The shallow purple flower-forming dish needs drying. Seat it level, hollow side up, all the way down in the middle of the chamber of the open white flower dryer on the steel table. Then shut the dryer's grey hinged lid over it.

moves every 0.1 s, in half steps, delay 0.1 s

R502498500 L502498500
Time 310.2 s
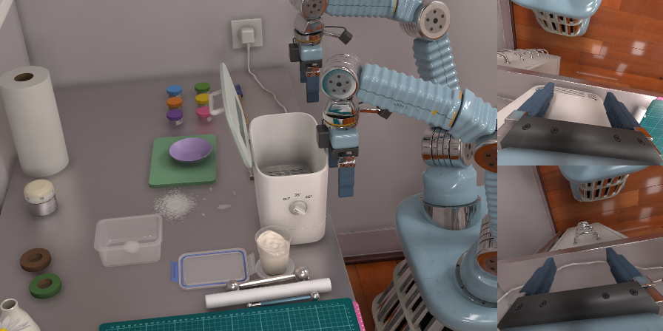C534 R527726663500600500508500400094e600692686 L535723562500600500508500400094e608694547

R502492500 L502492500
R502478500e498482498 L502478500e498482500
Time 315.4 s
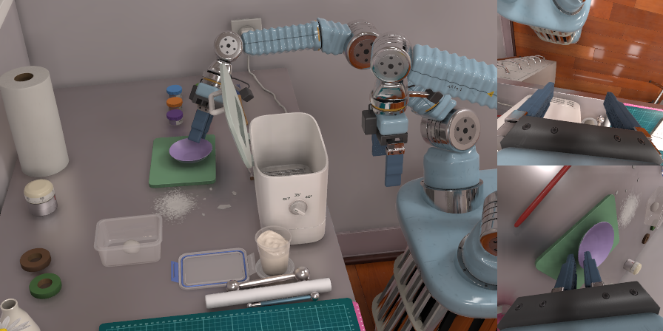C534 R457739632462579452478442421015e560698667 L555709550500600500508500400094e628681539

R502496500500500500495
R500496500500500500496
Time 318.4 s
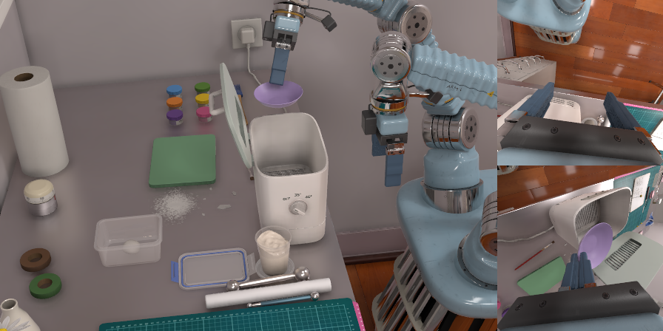C534 R506689601477579443504442419004e583683662 L555709550500600500508500400094e628681539

R507514435503498508500
R502508466
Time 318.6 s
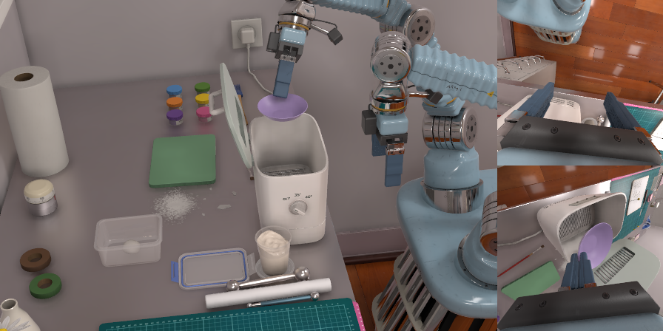C534 R507691590474578443508443418004e584683658 L555709549500600500508500400094e628681539

R501500492
hold
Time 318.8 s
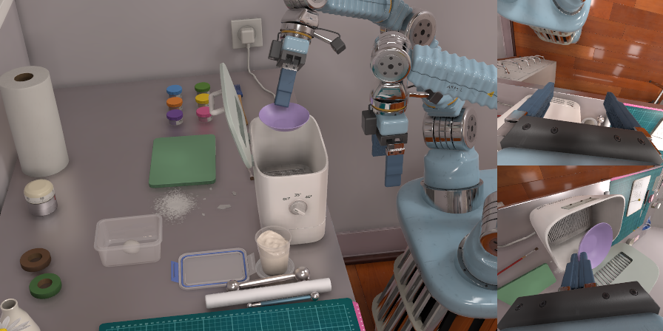C534 R507692586473578444509444418004e584684655 L555709549500600500508500400094e628681539

R502496502
hold
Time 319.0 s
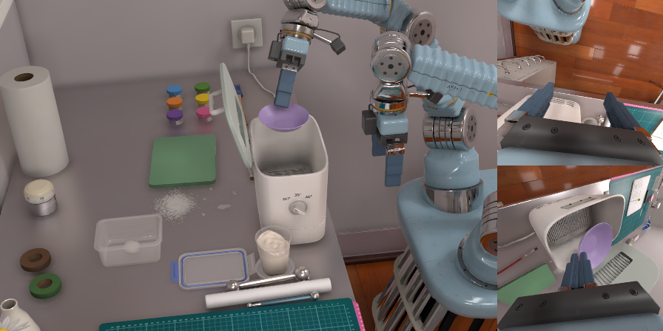C534 R507692586473578443509444418004e584684655 L555709550500600500508500400094e628681539

R502500500
R503518494508502501500
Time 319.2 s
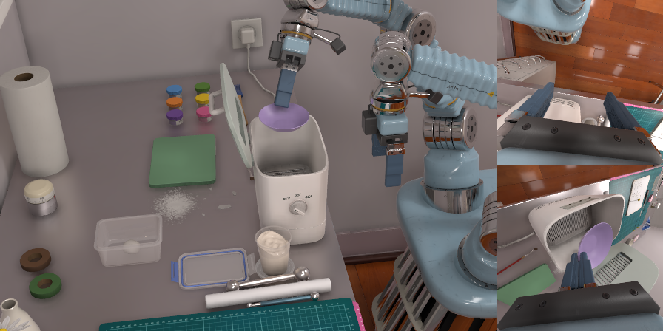C534 R507692585473578443509444418004e584684655 L555709549500600500508500400094e628681539

R506534483520504500500
R509540471528504499500
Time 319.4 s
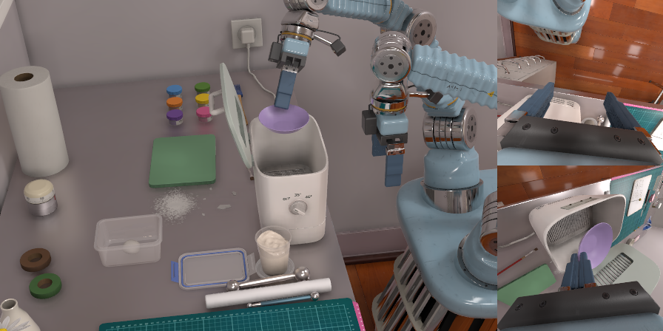C534 R507694585473579445509445417004e584684654 L555709550500600500508500400094e628681539

R508540465532502499500
R507548469530500499500
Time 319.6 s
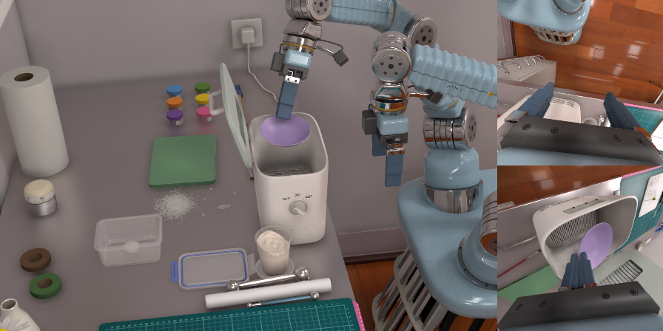C534 R508699582473585454507454411004e583686649 L555709549500600500508500400094e628681539

R502556478524498497500
R500556482522498498500
